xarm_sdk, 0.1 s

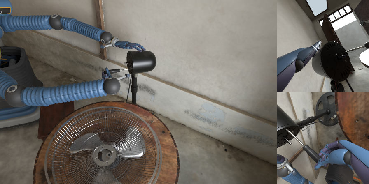R 877 -589 846, -1 100 4, 0 4 -100, 21, tips 14 26 144, 24 62 143, 7 62 143, -10 47 136. L 1055 -465 817, 32 -69 -65, -65 34 -68, 15, tips 62 -120 84, 29 -147 125, -12 -153 129, -19 -142 126. Camera 765 -1476 1616, 23 65 -73, 96 -29 5
right.set_servo_cartesian([876.7, -588.7, 845.7, -87.8, 0.2, 0.7])
right.set_gripper_position(151)
right.move_thumb(13.6, 26.4, 144.2)
right.move_index(24.4, 62.0, 143.2)
right.move_middle(6.5, 62.0, 143.4)
right.move_ring(-10.5, 46.6, 135.6)
left.set_servo_cartesian([1054.9, -465.0, 816.6, -133.9, -19.8, -136.9])
left.set_gripper_position(107)
left.move_thumb(61.5, -120.2, 83.7)
left.move_index(29.2, -146.6, 124.8)
left.move_middle(-11.5, -152.9, 128.8)
left.move_ring(-19.1, -142.0, 126.3)

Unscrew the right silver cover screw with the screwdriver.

right.set_servo_cartesian([881.0, -587.7, 844.5, -89.5, 0.5, 0.6])
right.set_gripper_position(44)
right.move_thumb(17.8, 53.8, 141.3)
right.move_index(21.0, 42.0, 135.1)
right.move_middle(5.3, 50.5, 137.9)
right.move_ring(-10.4, 47.3, 135.6)
left.set_servo_cartesian([1048.7, -467.6, 801.5, -137.6, -20.6, -136.2])
left.set_gripper_position(2)
left.move_thumb(61.5, -120.8, 83.5)
left.move_index(30.2, -129.1, 135.0)
left.move_middle(-19.0, -139.0, 135.8)
left.move_ring(-15.5, -130.6, 132.7)
